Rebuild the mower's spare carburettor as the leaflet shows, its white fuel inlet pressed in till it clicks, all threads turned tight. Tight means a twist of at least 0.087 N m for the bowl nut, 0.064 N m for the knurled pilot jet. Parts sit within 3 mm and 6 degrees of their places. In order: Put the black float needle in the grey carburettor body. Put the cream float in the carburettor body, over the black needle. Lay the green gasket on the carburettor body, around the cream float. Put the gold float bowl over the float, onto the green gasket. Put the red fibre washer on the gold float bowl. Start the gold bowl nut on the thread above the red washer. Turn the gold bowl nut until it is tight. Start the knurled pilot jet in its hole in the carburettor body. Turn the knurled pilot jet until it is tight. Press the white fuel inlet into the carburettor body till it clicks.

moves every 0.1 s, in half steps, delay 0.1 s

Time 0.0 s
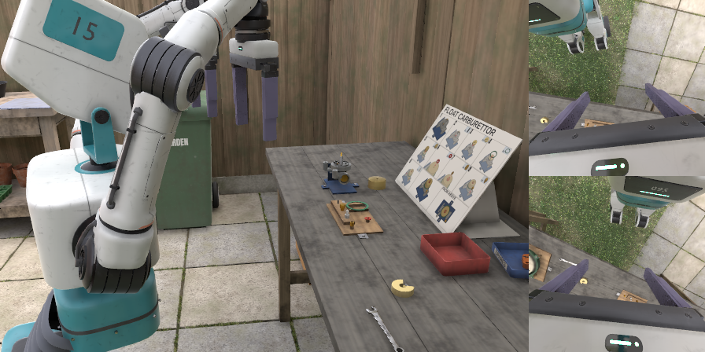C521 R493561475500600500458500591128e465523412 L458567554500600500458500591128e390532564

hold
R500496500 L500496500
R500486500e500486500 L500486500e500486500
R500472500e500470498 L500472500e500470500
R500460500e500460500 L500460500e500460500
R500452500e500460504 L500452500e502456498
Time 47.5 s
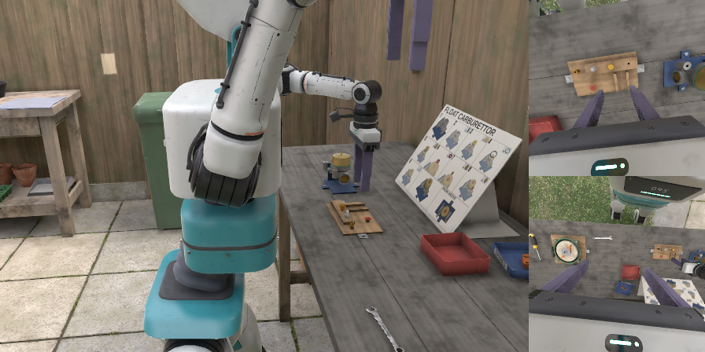C521 R559527456500600500499500600128e508490410 L566628554499600501490499599060e515556608

L509540422
L507540444498500498497
L504534472
L500524492500502500497
hold
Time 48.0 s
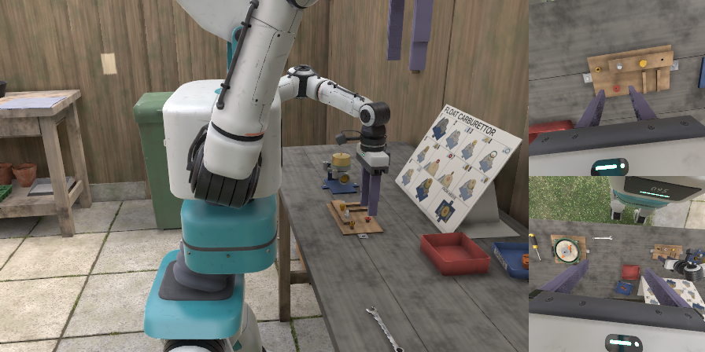C521 R559527456500600500499500600128e508490410 L568637542500600501490499600051e526558602

L500502500500500500497
hold
L500500502498500500497
hold
L500500500500500500497
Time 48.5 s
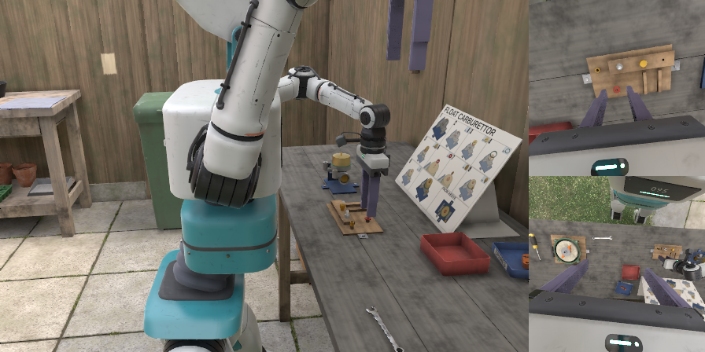C521 R559527456500600500499500600128e508490410 L568638542499600500490500600045e525558602

hold
L500500500500500500497
hold
L500500500500500500497
hold
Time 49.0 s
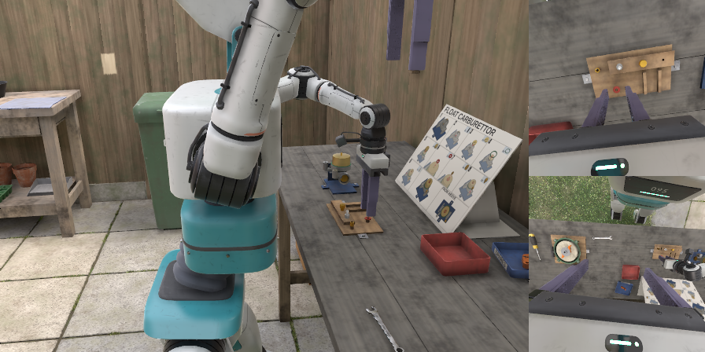C521 R559527456500600500499500600128e508490410 L568638542499600500490500600036e525558602

L500510500500500500497
L500524498
L502526498500500500497
L500520500
L500512500
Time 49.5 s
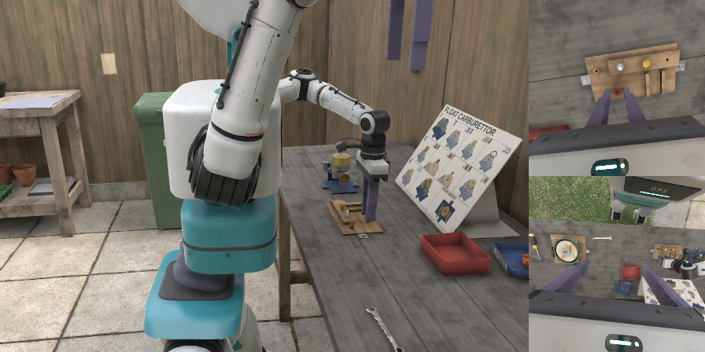C521 R559527456500600500499500600128e508490410 L568643541499600500490500600030e526560602

hold
hold
L500500500500500500497
L500500500500500500496
L500500500500500500497
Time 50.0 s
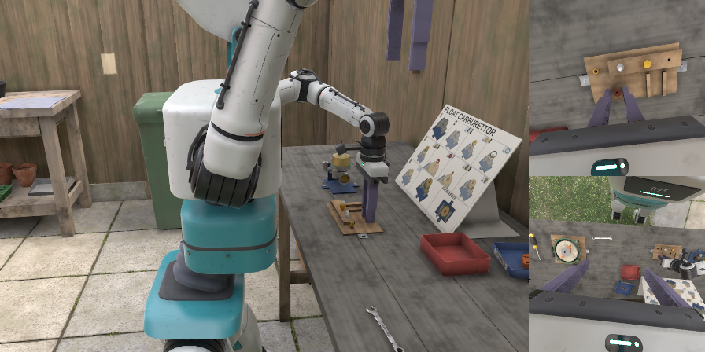C521 R559527456500600500499500600128e508490410 L568643541499600500490500600026e526560602

hold
L500500500500500500497
hold
L500500500500500500497
hold
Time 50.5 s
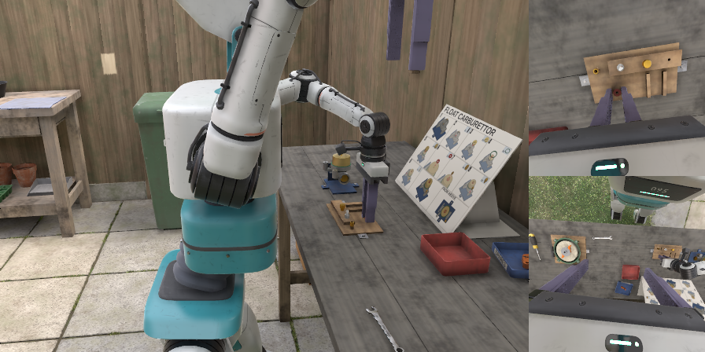C521 R559527456500600500499500600128e508490410 L568643541499600500490500600018e526560602

L500500500500500500497
hold
L500496500
L500484500
L500470502
L500458508
L498450522e480476512
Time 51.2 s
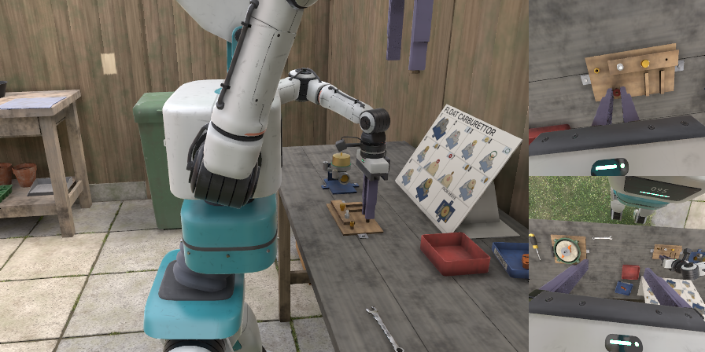C521 R559527456500600500499500600128e508490410 L568638542500600500490500600017e525558602

L495448550
L491452576
L488460590
L488466596
L488468598
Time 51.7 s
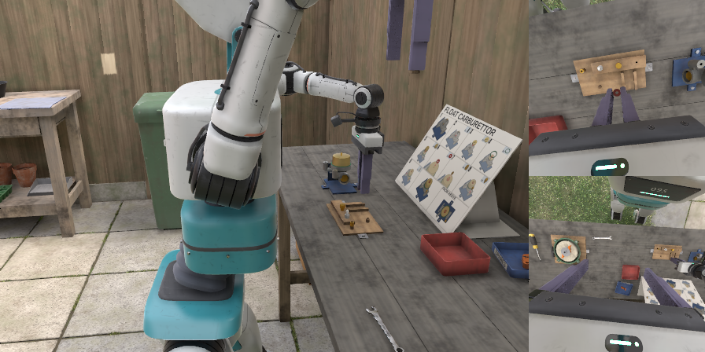C521 R559527456500600500499500600128e508490410 L566625560500600500490500600017e508557611

L488468598
L488468598
L488468598
L488468596
L488468596
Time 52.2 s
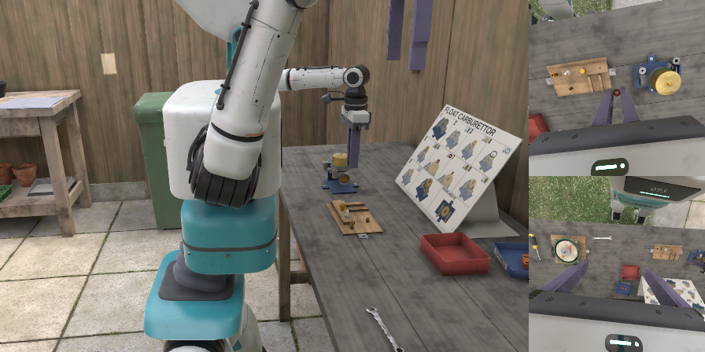C521 R559527456500600500499500600128e508490410 L562616587500600499490501600017e493559615

L488474594
L490482586
L493496566
L495510544
L498516522
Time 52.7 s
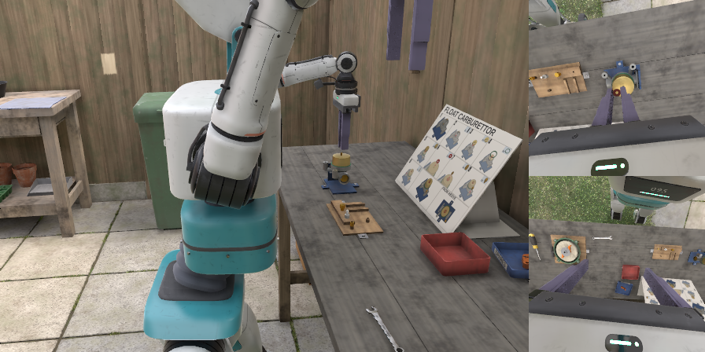C521 R559527456500600500499500600128e508490410 L560612609499600499490501600017e487561616

L500516506
hold
hold
hold
L502506500
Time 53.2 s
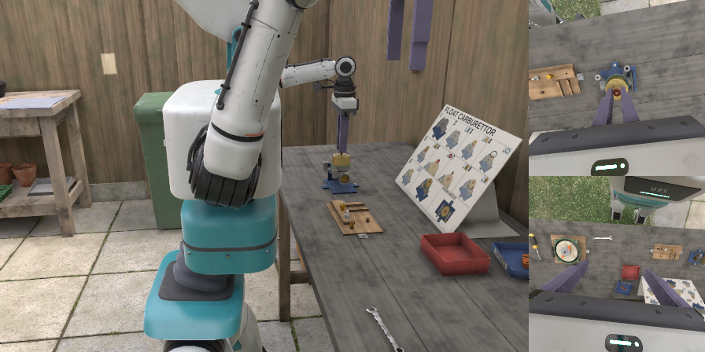C521 R559527456500600500499500600128e508490410 L560614611499600500490500600017e486561616

L502512500
L500514500
L498512500
L500512500
L500512500
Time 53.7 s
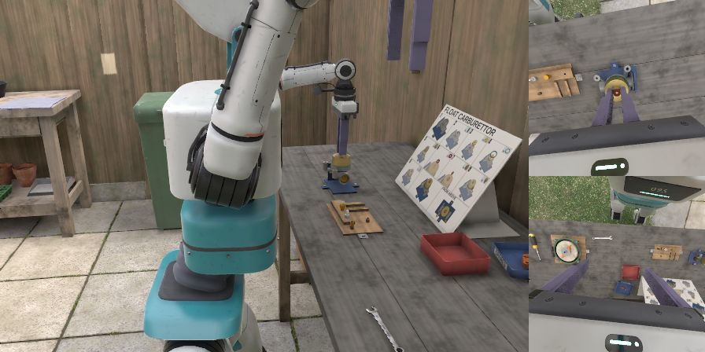C521 R559527456500600500499500600128e508490410 L560618611499600500490500600017e486561616

L500508500
hold
hold
hold
hold
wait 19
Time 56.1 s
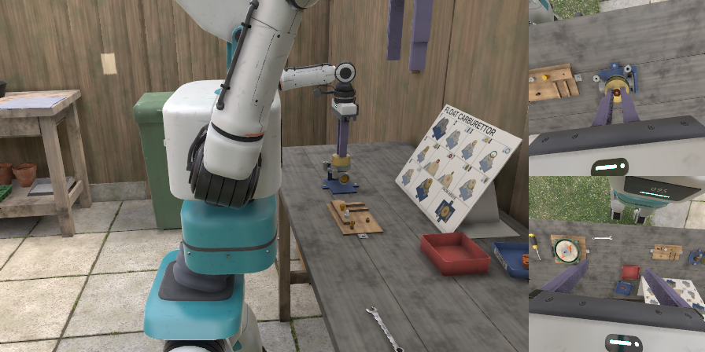C521 R559527456500600500499500600128e508490410 L560619611499600500490500600017e486562616

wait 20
L500500500500500500507
hold
hold
hold
hold
L500486498500498500500
L500466496
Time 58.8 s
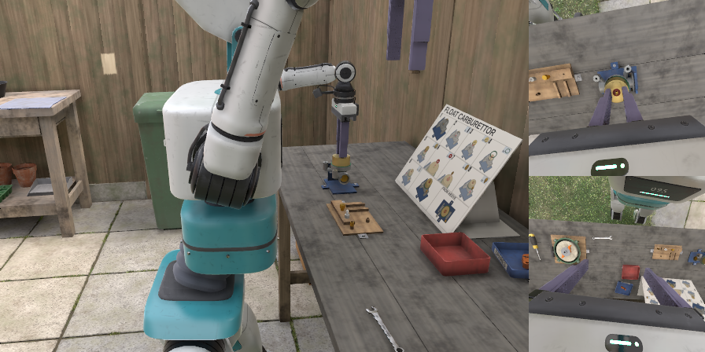C521 R559527456500600500499500600128e508490410 L560618611499600500490500599024e486561616

L500464472500490500500
L497476438500480500500
L494496412500472500500
L494514400500464500500e514492496
L494524394500460500500e522490494
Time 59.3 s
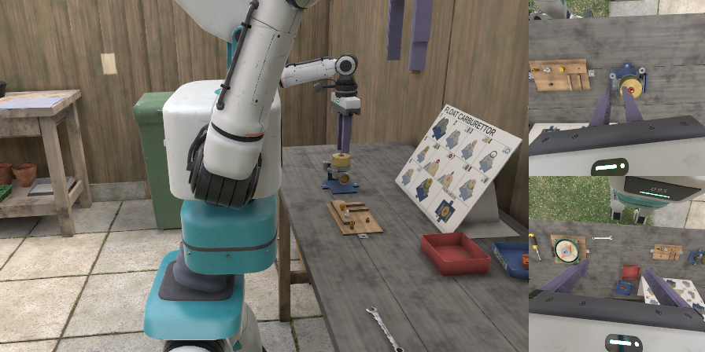C521 R559527456500600500499500600128e508489410 L559613596500600501473499596024e489560616

L494528392498456500500e532488493
L494530394498452500500
L496528394498452500500
L494530394498452500500
L494528394498452500500
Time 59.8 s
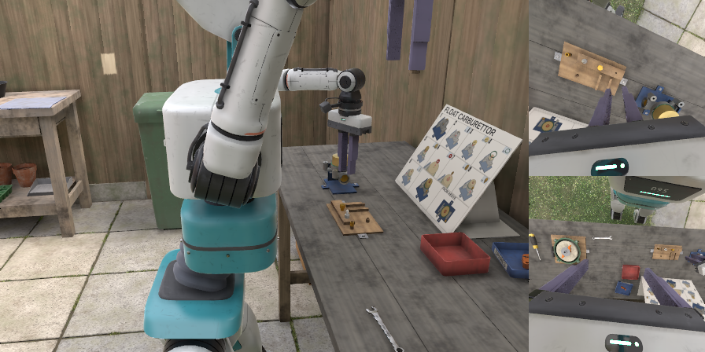C521 R559527456500600500499500600128e508489410 L557621566500600501435499576024e502557613

L494528394498454500500e575482471
L494530394498458500500
L496530400498466500500
L496532412498472500500
L497534438498480498500
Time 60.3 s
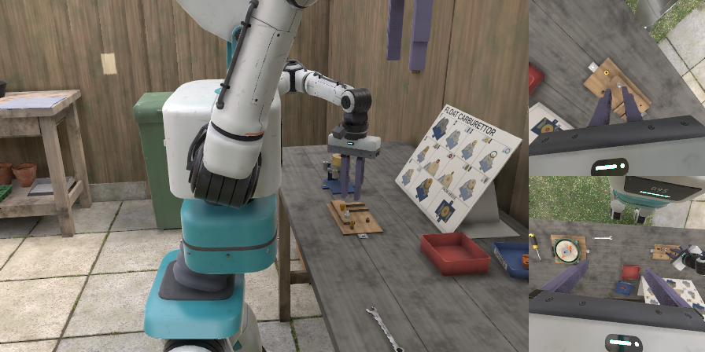C521 R559527456500600500499500600128e508490410 L555629538499600501411499546024e524554603

L499534468
L500524490498498500500
hold
L500502500
L500500500
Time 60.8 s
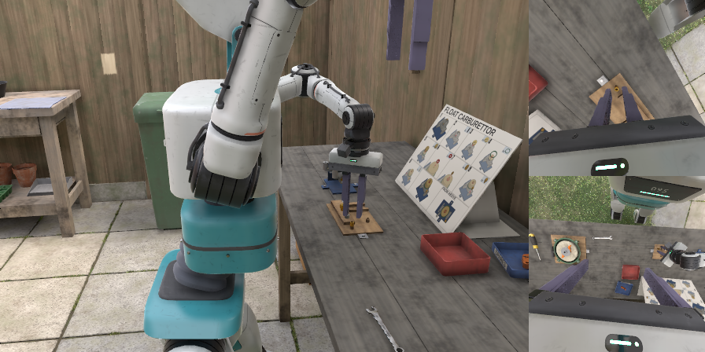C521 R559527456500600500499500600128e508490410 L555635531500600500408499540024e528556600

hold
L500512500
L500528500500502500500
L502534500500504500500
L500528500500502500476
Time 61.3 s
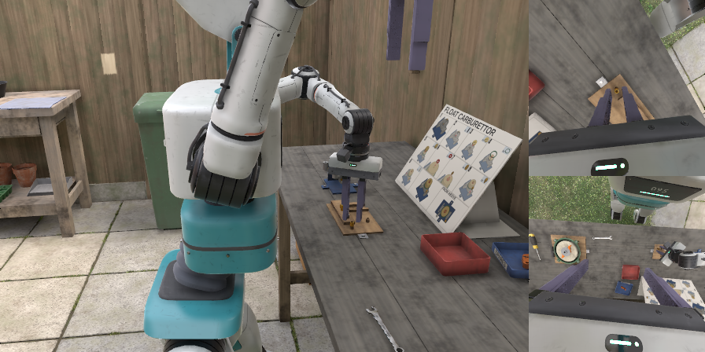C521 R559527456500600500499500600128e508490410 L555640531499600500409499541024e528558600

L500516500
hold
hold
hold
hold
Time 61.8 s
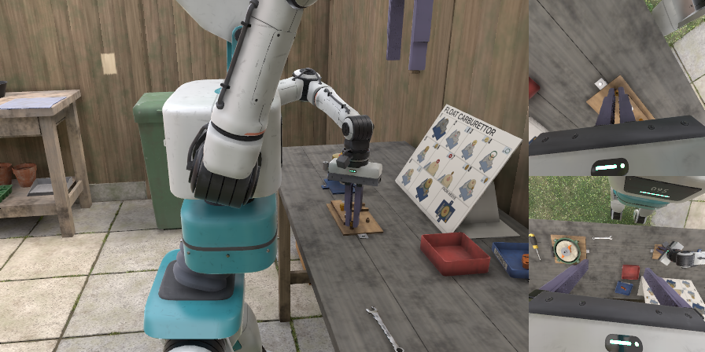C521 R559527456500600500499500600128e508490410 L555642531500600500409500541009e528559600

hold
L500492500
L500480500
L500468504500498500500
L500456510500494500500e488474506
L501450532500484500500
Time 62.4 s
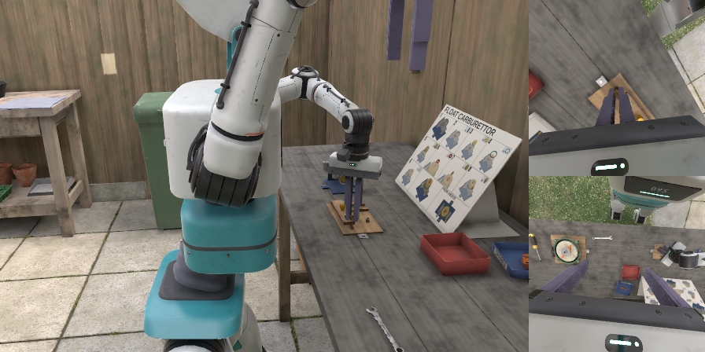C521 R559527456500600500499500600128e508490410 L555635533500600500408500539009e527556601

L503452560500472500500
L505458582500460500500
L506466594502452500500
L506472596502448502500
L506472596502444500500
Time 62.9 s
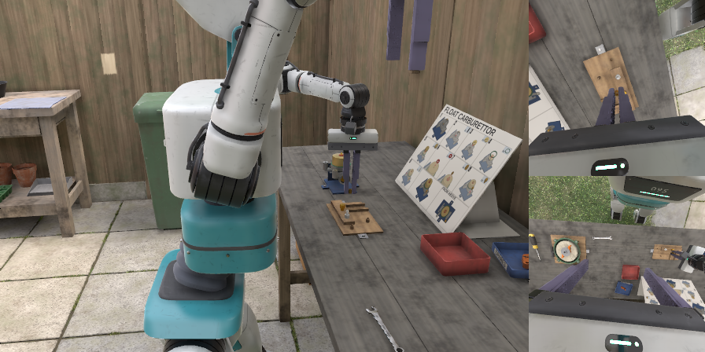C521 R559527456500600500499500600128e508489410 L557624555500600500400500501009e507556611

L506474598502442500500
L506474598502440500500
L506472596502440500500
L506472596502442500500
L506474596502444500500
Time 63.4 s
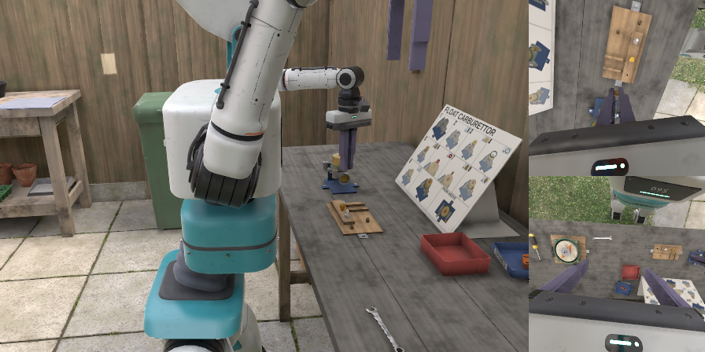C521 R559527456500600500499500600128e508489410 L558617582500600500416499446009e492559616

L506474596502448500500
L504474594502454500500
L504478592502460500500
L505490576502472500500
L505506556502482500500
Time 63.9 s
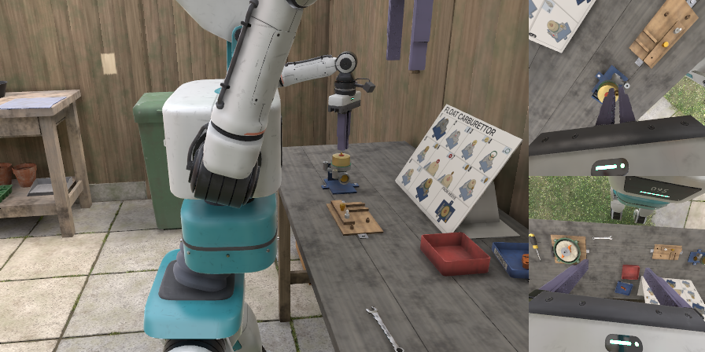C521 R559527456500600500499500600128e508489410 L559611607499600499444499417009e487560616

L503514532
L502516512502498500500
L500512502
hold
hold
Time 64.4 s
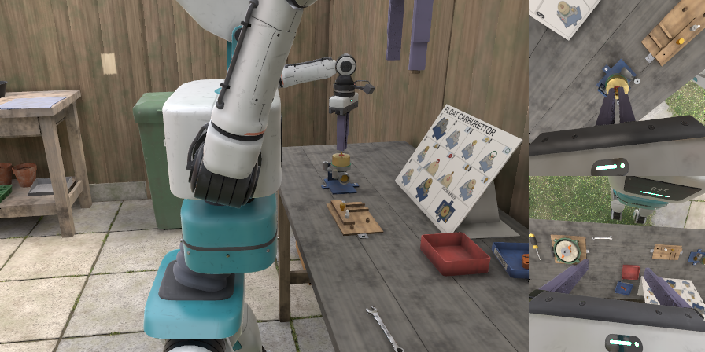C521 R559527456500600500499500600128e508489410 L560614611499600501448500415009e487561616

L500500498
L500506498
L500512498
L502516500
L502514500
L500508500
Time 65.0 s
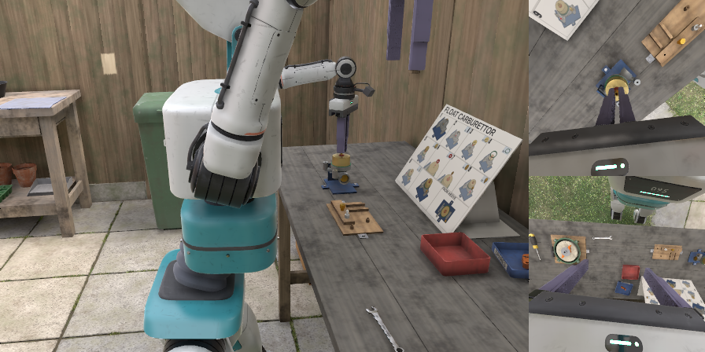C521 R559527456500600500499500600128e508489410 L560616611499600500448500415009e486561616

L500504500500500498500
hold
hold
L500502498500544500500
L500502498500588500500
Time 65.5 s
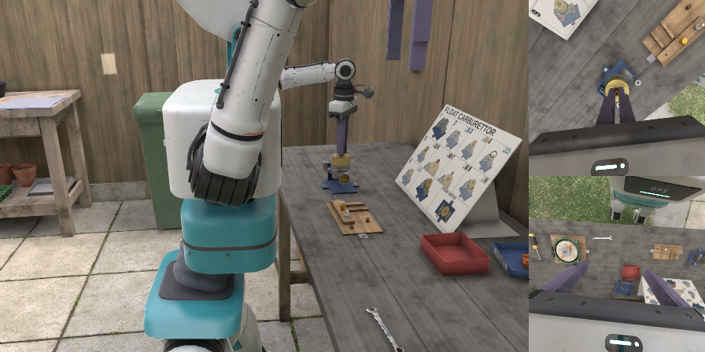C521 R559527456500600500499500600128e508489410 L560617611500600501444500417009e486561616

L500502498498600500500
L500502500498602500500
L500502500500602502500
L502502500500602502500
L502502500498602502500
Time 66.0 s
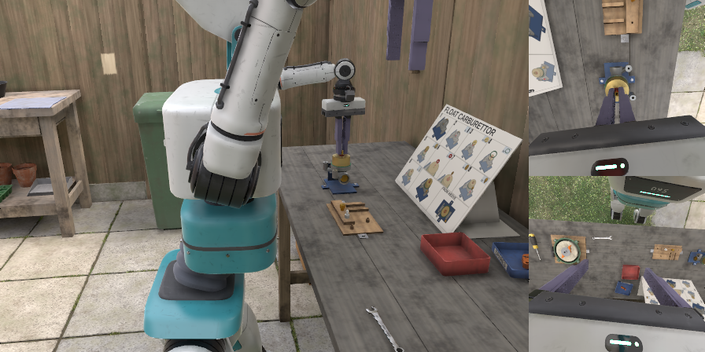C521 R559527456500600500499500600128e508489410 L560617611500600501400500499009e486561616

L502502500498602500500
L502502500500602500500
L502502500500602500500
L502502500500604500500
L502502500500604500500
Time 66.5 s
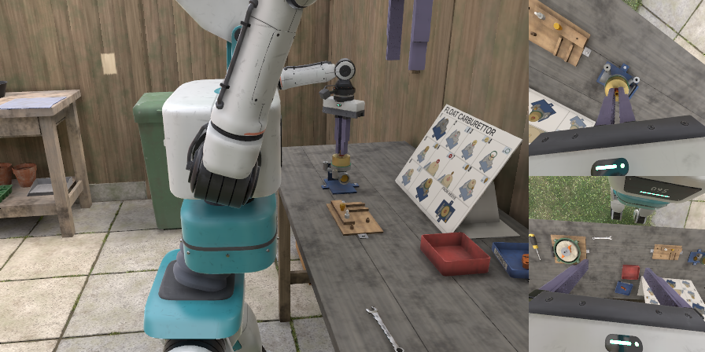C521 R559527456500600500499500600128e508489410 L559617611500600500444500583009e486561616

L502502498500602500500
L502502498500602500500
L502502498500602500500
L502500498500602502500
L502500498500602502500
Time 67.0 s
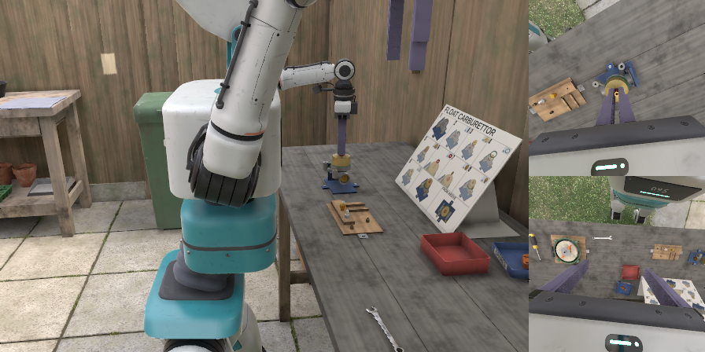C521 R559527456500600500499500600128e508489410 L559617611500600500538500592009e486561616

L502500498500602500500
L502500498498602500500
L502500498498604500500
L502500498500604500500
L502500498500602500500
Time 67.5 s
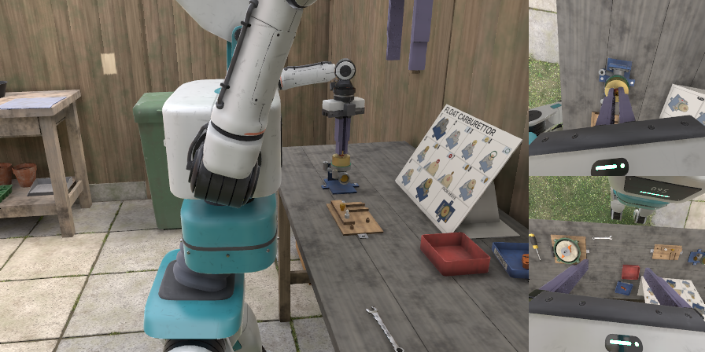C521 R559527456500600500499500600128e508489410 L560617611500600501598500519009e486561616

L502500498498602500500
L502500498498602500500
L502500498498602500500
L500500498500602500500
L500500498500602500500
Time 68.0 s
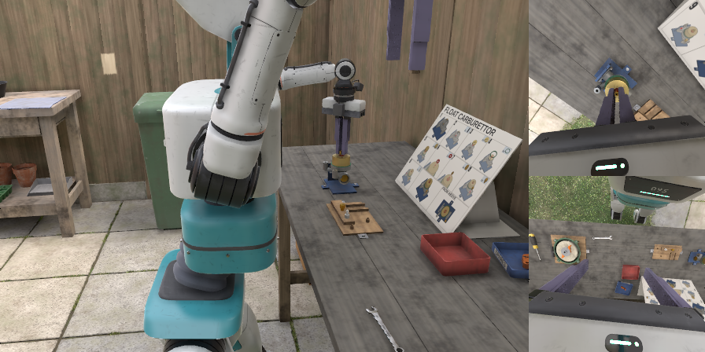C521 R559527456500600500499500600128e508489410 L560617611500600501570500429009e486562616

L500500498498596502510
L500500498500558502508
hold
L500500498500498500500
L500500498498486500500
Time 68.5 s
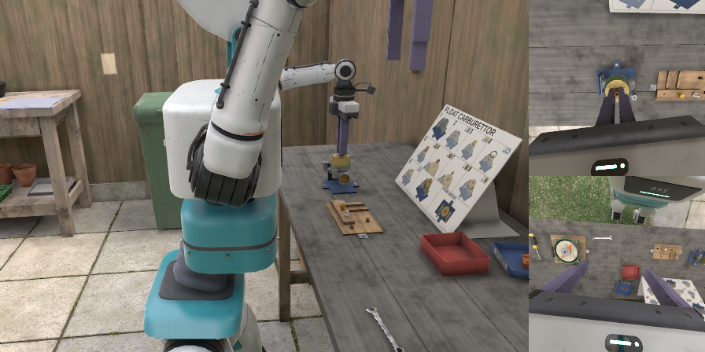C521 R559527456500600500499500600128e508489410 L560617611500600501523501403017e486562616

L500500500500450500500
L500500502500410500500
L500500500500394500500
L500500500500392500500
L500500500502390500500
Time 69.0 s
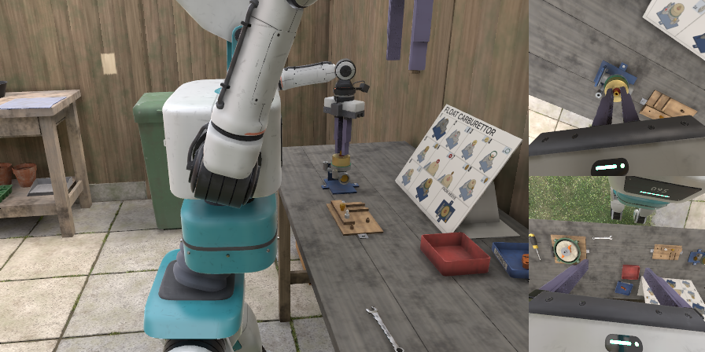C521 R559527456500600500499500600128e508489410 L560617611500600500580500439017e486562616

L500500500502390500500
L500500500500392500500
L500500500500392500500
L500500500500390500500
L500500500500392500500
